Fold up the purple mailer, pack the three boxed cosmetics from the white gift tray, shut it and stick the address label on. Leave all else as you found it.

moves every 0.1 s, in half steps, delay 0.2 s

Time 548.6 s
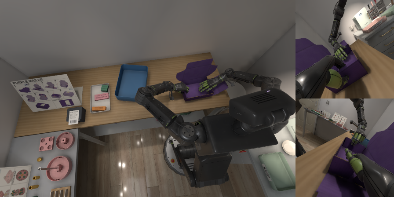C565 R624781392478594473405474485000t555604574i522617619m504622622r487618618l462617592e690702361 L567769386536593508409537480010t515460623i523435625m506435624r490457556l478459551e488687338

L511492500
hold
hold
Lt501493498
L503502497499500501500t501492498m500502500
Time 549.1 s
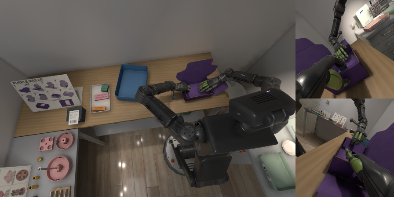C565 R624781392478594474405474485000t555604574i522617619m504622622r487618618l462617592e690702361 L569767386533594509409534477021t514467624i524431625m506431625r490457556l478459551e489685339

R506514492 L504506499498500504500t501491497i500501500m500502499
L503510500t501491497i499502500
R506514489 L503514500498500504500t501490497
L504518499500500506500t501490497m500502500
R506514489 L507520499500500506500
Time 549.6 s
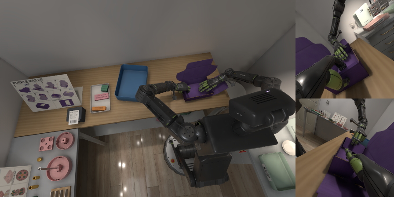C565 R624781392479594474405474485000t554604574i522617619m504622622r487618618l462617592e690702361 L569768386532594508408533477019t515466623i523431625m506431624r490457556l478459551e490684340

L507518499498500504500t500502501i501500500m500500501r500503510l501502508
R507518490 Lt501500500i501501500m500501500r500502508l501502507
R507520493 L507516499t500501500r500501504l501501503
Lt501500500i500501500m499500500r500499499l500499498
Lt500501500i500499500m500499500
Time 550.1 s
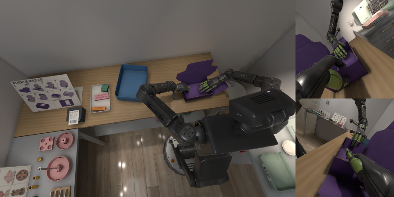C565 R624782391479594473405474485000t554605574i522617619m504622622r487618618l462617592e690702361 L568770386529595508407530477019t515465623i524432625m507432625r490460561l479461557e491684341

hold
Lt500498500m500501500
Lt500496499
Lt501494499i500503500r500499500l500500499
L503510494496500504500t501486495i499507498m500506498
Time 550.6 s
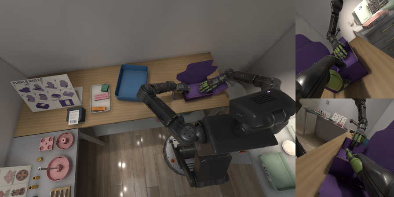C565 R624782392479594473405474485000t554605574i522617619m504622622r487618618l462617592e690702361 L569770386529595509407530477022t515468623i524431625m506431625r490459559l478460555e491684341

L506502492494500508500t503475491i498512497m500511496
L507496490494500514500t504470487i498513496m500512495r500500499l501499498
L507492490494500517500i499509497r500500498
L506490497494500517500t504471486i500508498m499507498
L506492500494500517500r500500498l500499499
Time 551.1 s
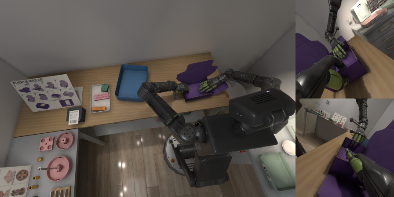C565 R624782392479594474405474485000t554605574i522617619m504622622r487618618l462617592e691702361 L569770385523597507406524476008t515463623i522440623m506439622r490458559l478459553e493679343

L503496500494500517500t503472486i499508498m499507498
L500498500495500513500t503471486i499509497m500508498l500500499
L500498500497498508500i498510497
L499498499i498511497m500509497
L499498499500500497500t503471485i498512496m500510496
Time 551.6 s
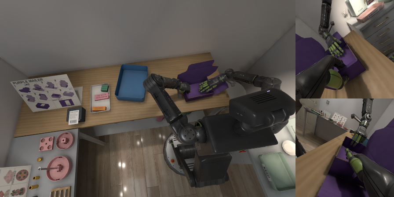C565 R624782392478594474405474485000t554605574i522617619m504622622r487618618l462617592e691702361 L569769385508600503403508476004t516459622i523440624m506440623r490457556l478458551e503669349

L496496498502500487500i499513496m499511496
L494494497503500483500
L494494497505500482500
L494494497505500482500
L494494497504500480500
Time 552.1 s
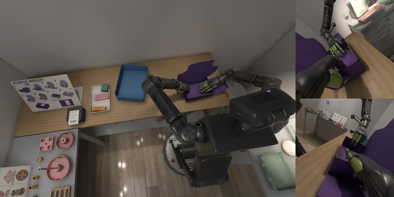C565 R624782392478594474405474485000t554605574i522617619m504622622r487618618l462617592e691702361 L569769385514599504404514476004t516459623i524440625m506440624r490457557l478458551e498672346

L493494498502500482500
L493494498502498485500
L494494497503498489500
hold
L496496498500500497500t502473486i497515494m500514494
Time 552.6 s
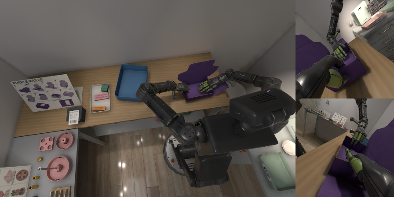C565 R624782392478594474405474485000t554605574i522617619m504622622r487618618l462617592e691702361 L568768385529595507407530477004t516458623i524439625m505439625r490457557l478458551e490682340

hold
hold
L497504500
L496512498499500501500
L496516498498500504500
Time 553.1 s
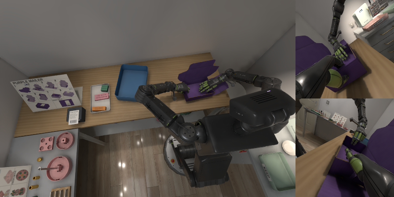C565 R624782392478594474405474485000t554605574i522617619m504622622r487618618l462617592e691702361 L568767385531595508408532477004t515457622i523438625m506438625r490457556l478459551e488683339

L497518500
L499518499500500503500
L496522498498500504500
hold
L496522498t504474486m499515492
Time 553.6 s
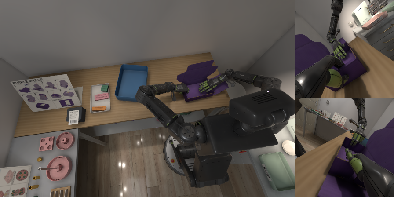C565 R624782391479594474405474485000t554605574i522617619m504622622r487618618l462617592e690702361 L568770384530595509408531477003t515457623i523438625m506438625r490457556l478459551e489685339

hold
hold
L499524499t501486494i499508497m500508497
L499526499t499500500i500501500m501500500
Lt500502500i500498500m500498500
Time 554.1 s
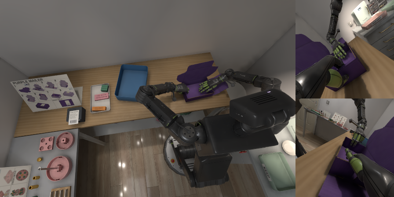C565 R624782391479594473405474485000t554605574i522617619m504622622r487618618l462617592e690702361 L568770385529595509407531478003t516457622i523438625m505438625r490457556l478459551e489685339

Lt500504500i500496500m500496500
Li500496500
hold
Lt500501500i500501500m500501500
Lt500501500i500503500m500502500
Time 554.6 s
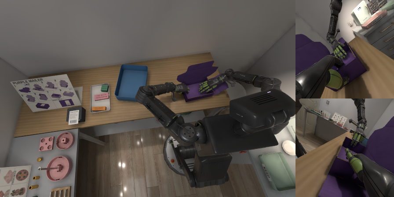C565 R624782391479594473404474485000t554605574i522617619m504622622r487618618l462617592e690702361 L568771385529595510407531478012t516461623i524433626m506434625r490457556l478459551e489685339

R503510494 L497524497t499501502i500506500m501505500r500502510l501502509
R504482493 L497514497t499502502i500506500
R507448496e526460495 L499502499t499500501i500501499m501500500
R518416502506504503500e546444487 L501500499t500497500i500502499
R534404501511508506500e563442471 Lt500496500
R554412499514508509500 Lt500496500
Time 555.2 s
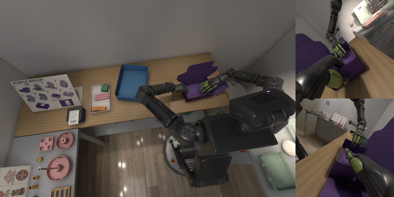C565 R625777391479594472404475486000t555604574i522617619m504622622r487618618l462617592e693698360 L567770385529595509408530477012t515463624i524436626m507435626r490460564l479461559e489684339

R569424504515508510500 Lt500496500
R582440511514508509500 Lt500499499i499504499m499503499
R589454516514508509500 Lt501493497i499506498m499506498r500500498l500500498
R591460516514508509500 Lt502487494i498509497m499509497r500500497
R586462513512508508500 Lt502486494i499509497l500500497
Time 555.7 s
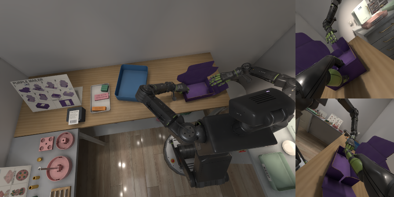C565 R640756393471595487405469489001t555604574i522617619m504622622r487618618l462617592e711686348 L567770385528596508407530477008t515459624i524436626m507435626r490460565l479461560e489684339

R554474508508504503500 Lr500500497
R515490502 Ll501500498
Lt501486494r500500497l501499498
Ll501499498
hold
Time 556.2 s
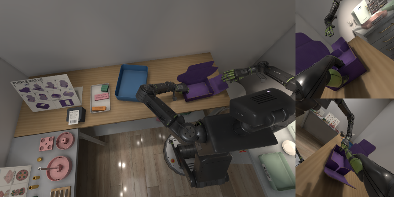C565 R657748397465594497407465491001t555604574i522617619m504622622r487618618l462617592e718685339 L568770385528596508407529477005t515458623i524438625m506438625r490459562l479460556e489684340

Lr500500497l500500498
Rt503498502
Rt517478516i501497502m500498501r500492503l500498502
Rt514444538i501493504m501492502r500457502l502482511 Lt501485494m500505498r500499497l500500498
Rt484412547i501490505m502488503r502429478l510442509
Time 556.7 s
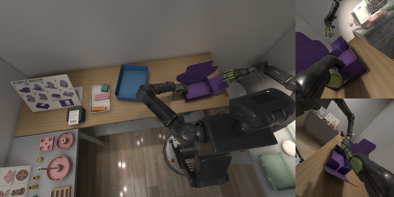C565 R657749397466594497407466491001t556603575i522617619m504622622r487618618l462617592e717685339 L568770385528596508407529477005t515459623i524439625m506438625r490458560l479460554e490683340

Rt451409534m502488502r503437451l515426479
Rt452439513i501496502r500468449l511447458
Rt472472500r500495473 Lr499500498l500499499
Rt490487497r501500491l504499484
Rt492494498m500499500r501500497l502500494
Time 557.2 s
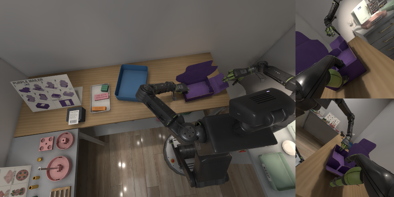C565 R657749397466594497407466491092t530500626i523607624m506608625r489540576l475540578e717685339 L567770385528596508407529477005t515459624i524439625m506439625r490457558l479460552e490683340

R521500505500504506500t493511500i500488501m500487500 L502502496499500501500
R559502519500508514500t495511501 L503502497497500506500
R583518527499512520500t498513500i500489500m500488500l500500499 L506502497497500508500
R584542528501512524500t500510500i500491499m500488500 L506504497495498510500
R557568520501510521500t500511500i500490500m500488500 L503504497497498508500
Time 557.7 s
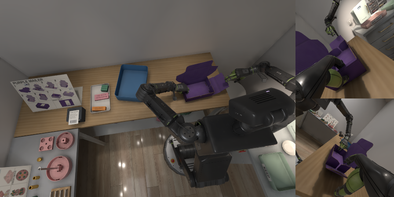C565 R663749399461592498408461494081t515499625i524594626m506597625r490540566l479539560e718686339 L568770385526596507406527477005t515459624i524439625m506439625r489456557l478459551e491682341

R518586511500506514500t500513500i500489500m500488500
R475582496500500508500t500501500i500499500m500499500 L499504496
R437556485501496507500t500505500i500498500m500498500r500500499l500500499e474532516
R421520483500494511500t500502500i500495500m500495500r500500499l501500500
R427484486499490520500i500495500m500495500r499500500
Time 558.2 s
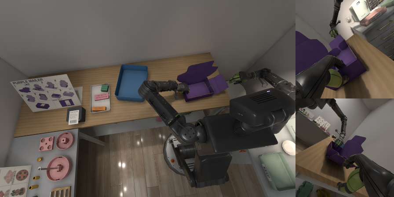C565 R673767403446584500416446500052t515514625i524581626m506581625r490540566l479539560e709700346 L568770385520598506405521476005t515459624i524439625m506439625r489457557l478459551e493678343

R431470488499484528500t500503500i500495500m500495500r500500501
R427472489497480532500t500506499m500498499r500500499
R424484489496478534500t501513498i500494499m500495499r500500497l500500498 Lt500484494i499506499r500500499
R420498487496480534500t501516497i499492499m500493498r500500497
R427502486496486525500t500496501i500501500m500501501r500500501l500500501
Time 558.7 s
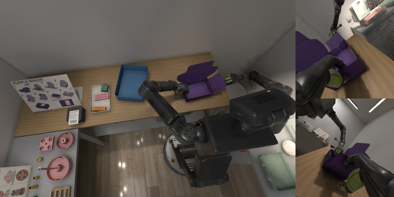C565 R652765400430571492429430492043t515518625i524576626m506576625r490540566l479539560e703706350 L568770385520598506405521476005t515459624i524439625m506439625r489457557l478459551e494678343

R440494485
R452488487500498500500l500500501
R462492489i500504500
R466496490502500490500
R466496490504500480500
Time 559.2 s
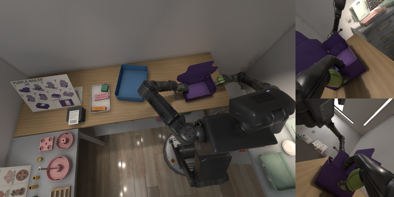C565 R634763397420557482444418487040t515519625i523574625m506575626r490540566l479539560e694712354 L568770385521598506405521476005t515459624i524439625m506439625r490456557l478459551e494678343

R468496489507500472500i501503501e525458501 Lt500485494m500504498
R471500489507500466500i501500501e523454504
R473502492507500463500i500499500m501504501e517454506
R478504494508500462500
R485504495508500471500
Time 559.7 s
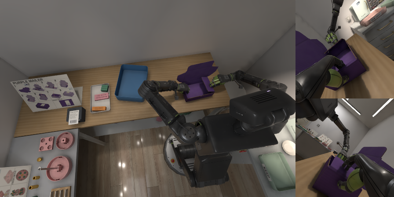C565 R627763395432572485430431484042t515518625i524577626m506574625r490540566l478539559e699704354 L568770385520598506405521476005t515459624i524439625m506439625r490456557l478459551e494678343

Rm500501501
R497500497500500497500t500502499
hold
hold
R494504497502500493500t500501500i500495500
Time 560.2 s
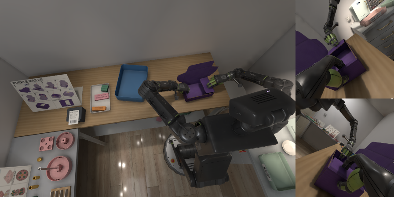C565 R625764394448585488417447481044t515517624i524576625m507577625r490540566l478539559e701697355 L568770385520598506405521476005t515459624i524439625m507439625r490456557l478459551e494678343

R492506497503500483500
R492508497505500479500i500501500m500499500
R494510497505500479500t500508499i500498499m499496498r500500499
R494510497505500479500m499496499r500500498l501500498
R494510497505500482500m500496499
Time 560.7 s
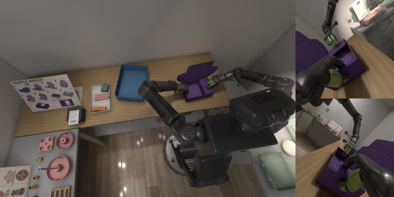C565 R624766394458590491412457480043t515517624i524574625m507577626r490540566l478539559e701695356 L568770385520598506405521476005t515459624i524439625m507439625r490456557l478459551e494678343

R496510496505500482500l500501498
R497512497505500479500t501505500r500501499
R494512497505500479500i499498500
R494510497504500480500t501505500i499497500m500498500
R497510497504500480500
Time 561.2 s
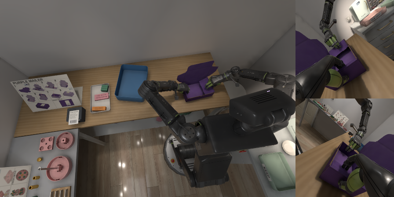C565 R624769394476597495406475478036t515522624i524572624m506573624r490541563l478540557e700689358 L568770385520598506405521476005t515459624i524439625m507439625r490456557l478459551e494678343

R497510497505500482500t501506499
R499506499503500489500i500498500m500498500
Rt500506499m500497500r500500499
R500502497t500507499i500497500l501500499
Rt500508499i500496500m500497499
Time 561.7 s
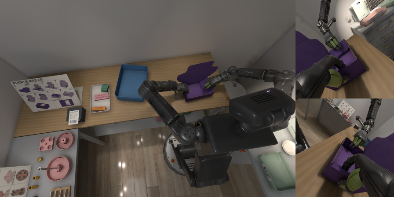C565 R624771394489599498403489478032t515524624i523570624m506571624r490541563l478540557e697684361 L568770385520598506405521476005t515459624i524439625m507439625r490456557l478459551e494678343

Rt500509499m500496499r500500499
Rt501511498i500495499m500496499l500500499
Rt501512497i500494499m500495499r500500499
R497502497500500497500t501514497i500494499
R494502497t501515497i499494499m499495499r500501499l500500499
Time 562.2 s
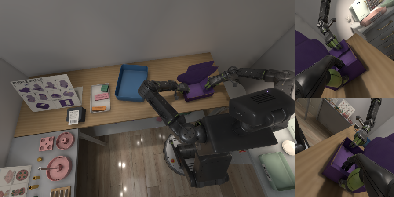C565 R624771394489599498403489478028t515525624i523568625m507568624r490541562l479540556e697684361 L568770385520598506405521476005t515459624i524439625m507439625r490456557l478459551e494678343

R493502496500500497500t501515497i499494499m499495499
R494502497t501517496i499494499r500501499 Lt499484494i499506498m500503499
R497502497t501518495i500494498r500500499
Rt501519494i499494498m500496498l500501499
Ri499493498m500495498r500500499
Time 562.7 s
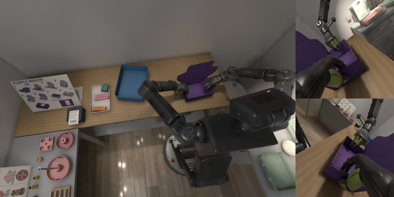C565 R625771394492600499403492478023t515527624i523565625m506565624r490542560l478540555e696683361 L568770385520598506405521476005t515459624i524439625m507438625r490456557l478459551e494678343

R494500497t502519494m500495498
Rt502519494i499493498r499501499
Rt502519494m500495498l501500499
Rt502522493i499491498m500493498r500500499
R493498496498500507500t502523492i499491497m500493498r500500499
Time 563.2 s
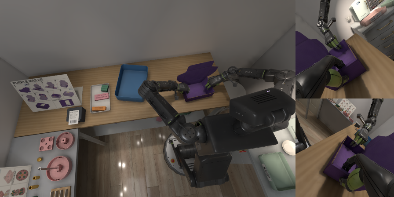C565 R625771395492600499403492478017t515530623i523563624m506563623r490542559l478541554e696683361 L568770385520598506405521476005t514459624i524439625m507438625r490456557l478459551e494678343

R496496496497500514500t502525491i499491497m500493498r500500499l500500499
R499494499495498518500t502525491
R499492499494498520500t503526490i499491497m500493497r500501499
R500492497495500518500t503526490m499492496r500501499l500501499
R500492497497500517500t503526489i499489496m499491496r500501499
